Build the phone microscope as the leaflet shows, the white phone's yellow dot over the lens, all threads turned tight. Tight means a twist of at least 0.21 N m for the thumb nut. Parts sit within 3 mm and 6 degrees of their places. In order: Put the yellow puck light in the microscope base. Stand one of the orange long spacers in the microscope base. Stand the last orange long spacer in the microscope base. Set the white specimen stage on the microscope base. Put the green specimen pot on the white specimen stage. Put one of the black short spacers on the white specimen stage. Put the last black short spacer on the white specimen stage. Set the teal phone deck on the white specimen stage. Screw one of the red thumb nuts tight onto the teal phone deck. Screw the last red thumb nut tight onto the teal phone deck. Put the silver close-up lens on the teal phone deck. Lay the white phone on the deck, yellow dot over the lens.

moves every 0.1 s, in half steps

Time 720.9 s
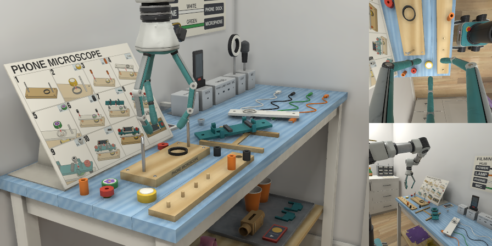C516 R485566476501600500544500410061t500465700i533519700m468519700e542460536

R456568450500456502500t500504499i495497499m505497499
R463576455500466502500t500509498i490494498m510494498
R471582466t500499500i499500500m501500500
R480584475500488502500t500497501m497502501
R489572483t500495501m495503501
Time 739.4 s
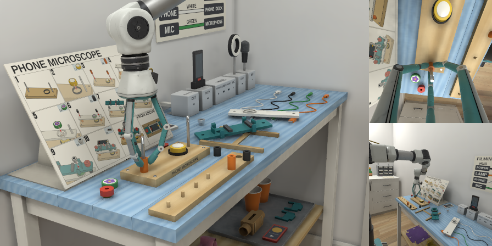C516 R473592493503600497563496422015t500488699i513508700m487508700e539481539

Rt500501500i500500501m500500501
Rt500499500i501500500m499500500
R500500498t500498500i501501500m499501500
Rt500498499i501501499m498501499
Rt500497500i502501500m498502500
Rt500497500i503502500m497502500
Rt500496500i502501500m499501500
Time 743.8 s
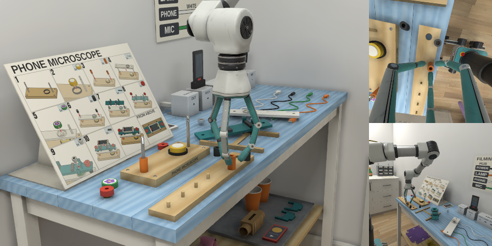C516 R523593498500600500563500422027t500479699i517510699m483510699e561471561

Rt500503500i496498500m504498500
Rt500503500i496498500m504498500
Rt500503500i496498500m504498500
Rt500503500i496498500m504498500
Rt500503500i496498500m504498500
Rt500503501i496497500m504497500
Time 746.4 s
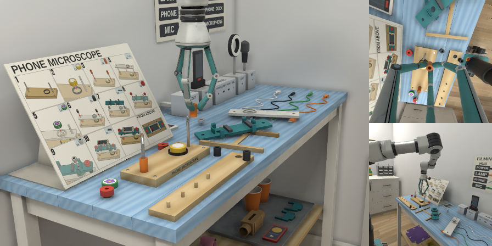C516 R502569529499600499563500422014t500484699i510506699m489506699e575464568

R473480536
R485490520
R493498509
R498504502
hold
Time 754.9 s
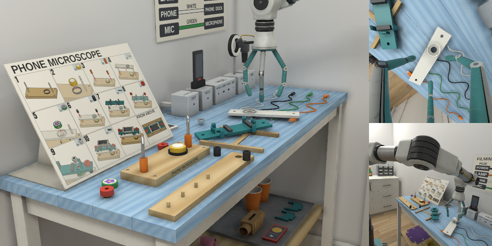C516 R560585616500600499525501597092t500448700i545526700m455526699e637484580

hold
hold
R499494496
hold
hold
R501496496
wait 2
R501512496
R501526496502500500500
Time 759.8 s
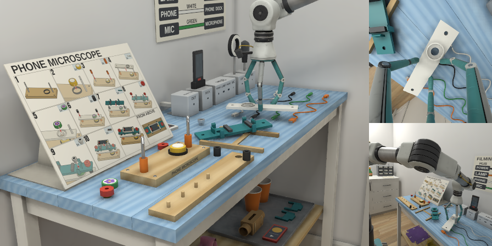C516 R558591613500600500529500596061t500459699i530518699m471518699e635486580

R434456397500552500500e466480505
R424462382500560500500e458478504
R419466375500562500500
R416466373500564500500
R416468371498564500500
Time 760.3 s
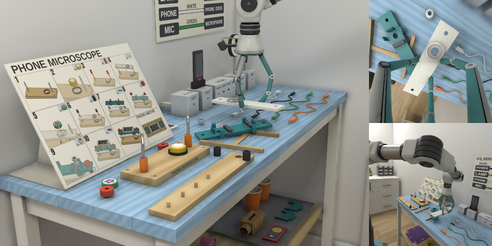C516 R544584592500600500562500578061t500458699i530518699m471518699e627481581

R416470373498564500500e421478502
R418468373498566500500e415476498
R416468373500566500500
R418468373500566500500
R418468373500564500500
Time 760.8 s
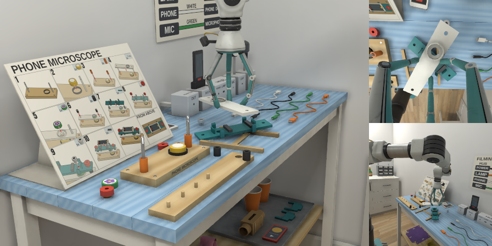C516 R527579568500600500589500545061t500458699i530518699m471518699e610476580

R418468373498564500500
R416468373498564500500i499490499
R416468373500564500500
R416468373500564500500
R416468373500566502500e388472452
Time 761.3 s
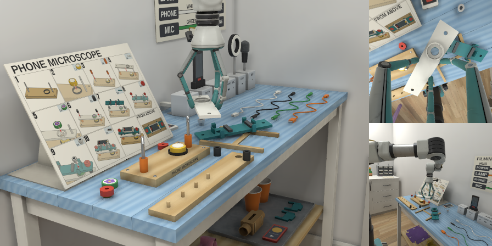C516 R511573544500600500600500504061t500458699i530518699m471518699e589473576

R418468373500566502500e387470446
R419468375500566502500e388472440
R421470376500566500500e391480435
R424474384500562500500e402484436
R437494400500550500500
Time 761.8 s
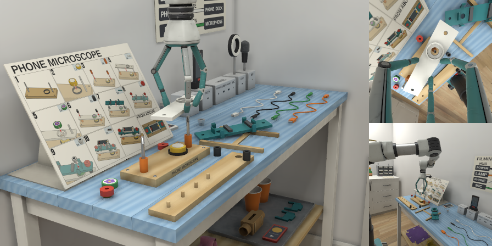C516 R495568521500600501592500461061t500458699i530518699m471518698e567467564

R452512424498536502500
R471526454498522502500
R486530476
R494526489
R499518494
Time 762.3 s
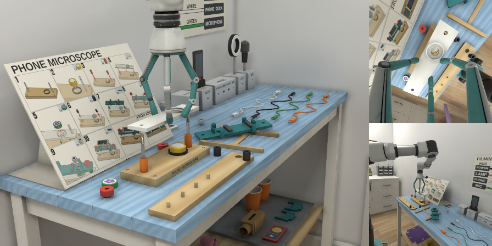C516 R489572512500600500585500447061t500458699i530518699m471518698e559469558

R499510496
R501506496
hold
R502500498502500500500
hold
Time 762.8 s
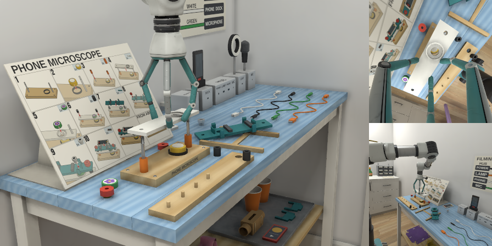C516 R488574511500600500585500447061t500458699i530518699m471518698e558470558

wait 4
R502498498
hold
hold
R502504498
R501510496
R501512496502502500500
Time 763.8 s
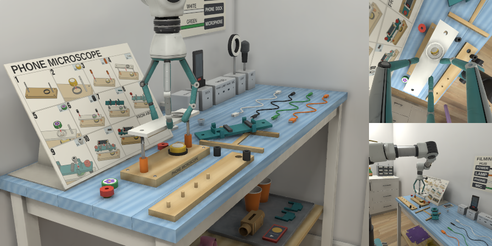C516 R489575512500600500585500447061t500458699i530518699m471518698e558471558

R501512496
R502512498
R502516498
R502526498500500500500
R502536498
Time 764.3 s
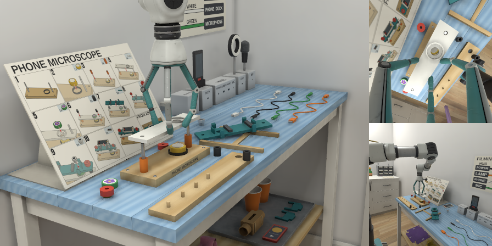C516 R489578511500600501584500446061t500458699i530518699m471518698e557472557

R502542498
R500544498
R500538498
R500530498
R501520496
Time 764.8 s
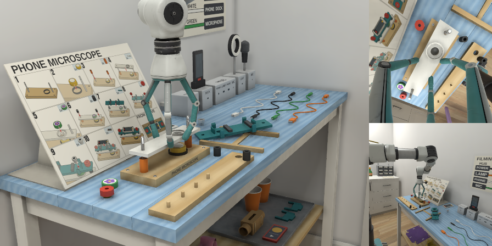C516 R489586512500600501584500446061t500458699i530518699m471518698e555477557

R501514496
hold
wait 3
R502500498t500512499i498493499m504492499
Rt500504500i500497500m501497500
Rt500499500i501500500m499500500
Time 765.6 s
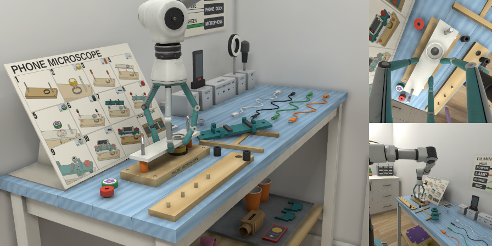C516 R489588511500600501584500446062t500458699i530518699m471518699e555478557

Ri501501500m499501500
Rt500499500i502501500m498501500
R500498498t500498500i503501500m497501500
Rt500495500i506503500m493503500
Rt500495500i508504500m492503500
Rt500498500m493503500
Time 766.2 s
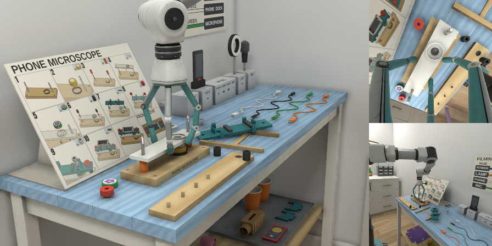C516 R489589511500600501584500446078t500451699i538522699m463522699e555478557

Rt500502501m496501501
Ri501500501
Rt500502500
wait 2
R502478498
R499456496
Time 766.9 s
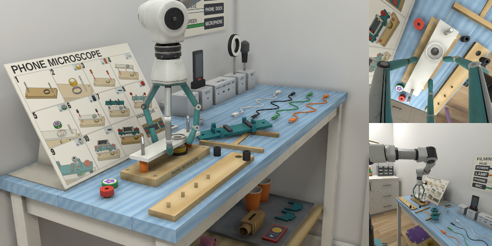C516 R489588511500600501584500446079t500454699i540523700m460523700e555478557

R490426489e501460496
R479408479500502500500t500503500i497499500m502499500
R465416467500514500500t500508500i493496500m507496500
R449434455500528500500t500512500i489494500m510494500
R433460441500540498500t500501500i499499500m501499500
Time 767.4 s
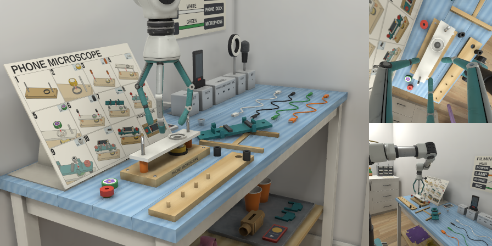C516 R484574508500600501581500441065t500462700i533519700m466520700e553471554

R417476429500548500500t500505499i493496499m507496499
R405486419500550500500t500503500i497498500m502499500
R403492415500552500500m504498500
R409500420498552502500t500501500i498499500m502499500
R421510431498552502500t500506499i491495498m509495498
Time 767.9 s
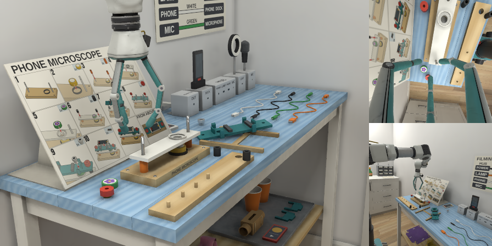C516 R467571494501600500558500418054t500466699i528516700m471517699e539473538

R430536440498542502500t500502500i498499500m502499500
R442562448500528502500t500500501i502501500m499501500
R458584462i505503501m496502501
R474590476t500499500
R488576488
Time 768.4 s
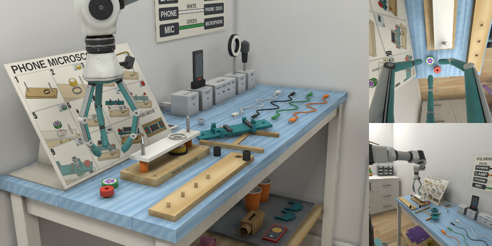C516 R456583485501600500541500409051t500468700i528516699m472516699e531483525

R497556492500502502500
R499534496
R502520498
hold
hold
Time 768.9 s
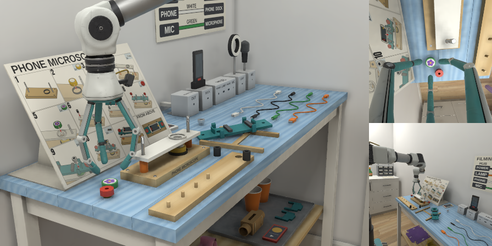C516 R455591484500600500540500409052t500468699i528516700m472516699e530488523

hold
hold
R502514498
R502530498
R502542498
R502546498
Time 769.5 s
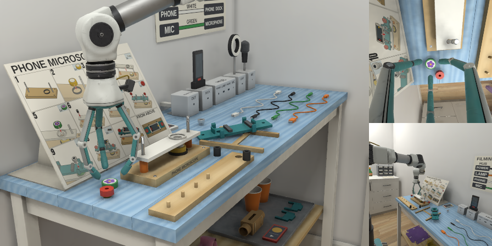C516 R455594484500600500540500409052t500468699i528516700m472516699e530490523

R502538498
R502530498
R500518500
hold
hold
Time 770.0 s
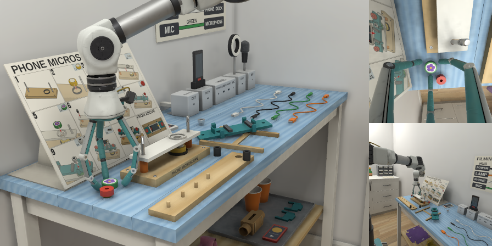C516 R455600485500600500540500409052t500468699i528516700m472516699e530494522

R502500498t500503500i497498500m502499500
Rt500505500i496497500m504498500
Ri496497500
Rt500505500i496498500m504498500
Rt500505500i495498500m504498500
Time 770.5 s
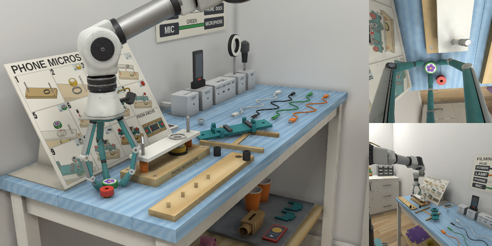C516 R455600484500600500540500409041t500473699i523513700m476514699e530494522

Rt500505500i495498500m504498500
Rt500505500i496498500m504498500
Rt500505500i496497500m504498500
Rt500502499i497498499m502498499
Rt500505498i492495497m507495498
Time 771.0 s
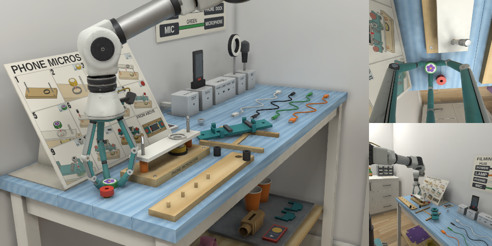C516 R455600485500600500540500409032t500478699i519511700m479512699e530494522

Rt500509497i486492495m513492496
Rt500511497i486492495m514492495
hold
Rt500510497
hold
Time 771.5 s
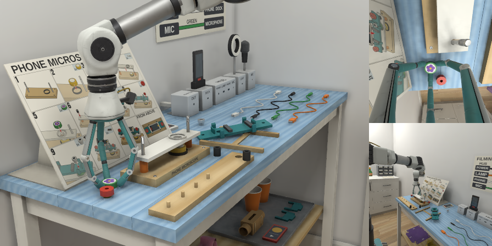C516 R455600485500600500540500409030t500479699i518511699m480511699e530494522

hold
R502478498
R502454498
R500422498
R500396498e506434513
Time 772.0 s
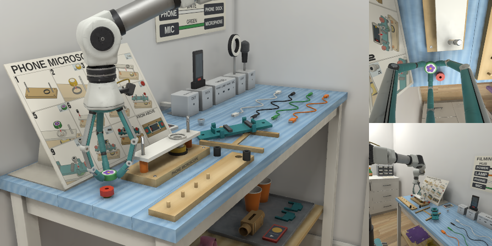C516 R455594485500600500540500409030t500479699i518511699m480511699e530491523

R504374499
R511364506
R533378530
R555404555
R578448577
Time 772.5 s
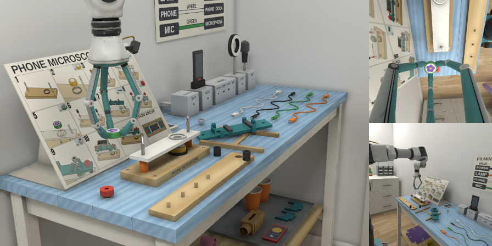C516 R460572490499600500540500408030t500479699i518511699m480511699e534475530

R591488594
R600518598
R600532602
R600536600
R597536597e581500583
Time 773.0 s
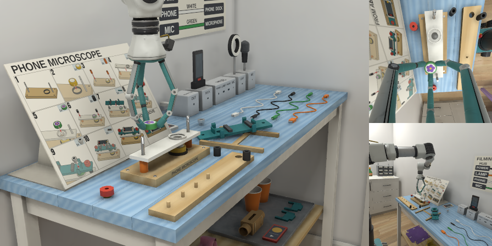C516 R479575509499600500540500409030t500479699i518511699m480511699e549471550

R590534586
R576528574
R559522556
R542516540
R526512522502498498500
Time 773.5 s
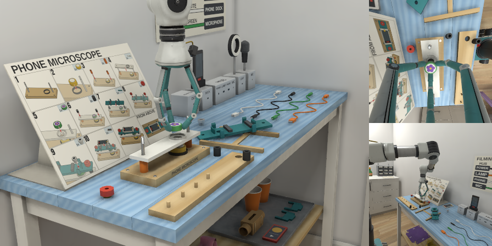C516 R492580522500600500540500409030t500479699i518511699m480511699e562471562

R512510510m514493496
R504508501
hold
hold
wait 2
R501506496
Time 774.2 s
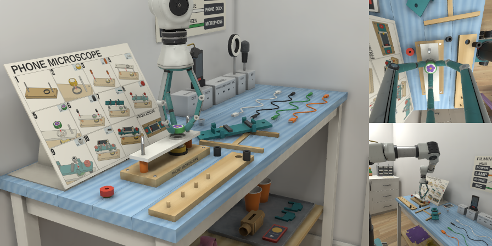C516 R492582523501600500541500409030t500480699i518511699m480512699e563472562

R501512496
R501514496
R500512498
R500506498500502502500
hold
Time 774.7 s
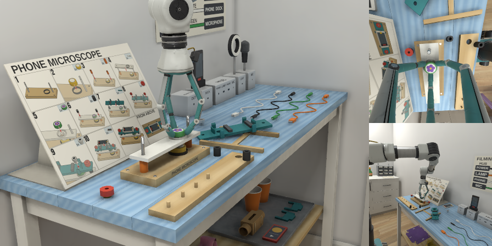C516 R492585523501600500541500409030t500480699i518511699m480512699e562474562

R502500498t500509498i486494496
R502500498500500500500
hold
hold
hold
Rt500504499i493497498m507496498
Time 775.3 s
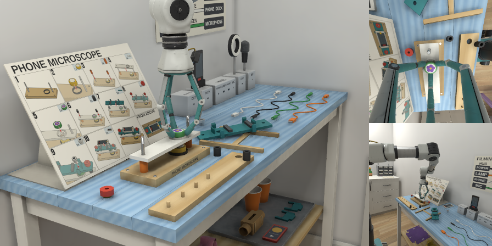C516 R492585523500600500541500409030t500480699i518511699m480512699e563474562

Rt500500499i500500501m500500501
Rt500499500i501500500m499501500
Rt500499500i501501500m499501500
Rt500498500i501501499m498502500
Rt500498500i502502499m497502500
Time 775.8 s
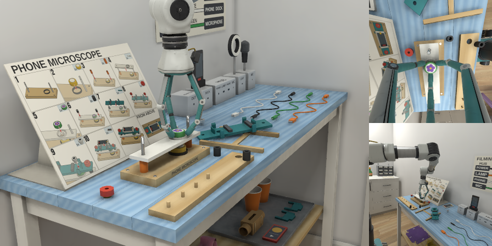C516 R493585523500600500541500409035t500477699i520512699m479512699e563474562

Rt500496500i503502500m495503500
hold
Ri502501500m496502501
Rt500499500m500500501
Rt500499500i501500500
hold
Rm501499500
